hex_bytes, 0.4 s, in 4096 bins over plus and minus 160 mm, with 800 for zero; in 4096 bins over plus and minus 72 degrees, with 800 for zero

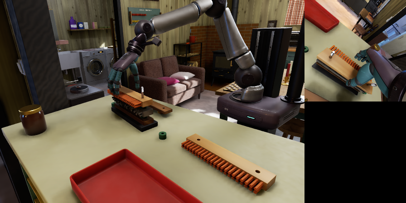R -106 212 712, 0 100 0, -75 0 -67, 83, tips 15 -2 124, 21 95 126, 4 96 125, -13 96 121, -28 96 107. Base. Camera 1294, -1 35 94, 100 4 0

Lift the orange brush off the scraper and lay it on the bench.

80D8018CE800800800234800800800800800800800800800800800800800800800800800800
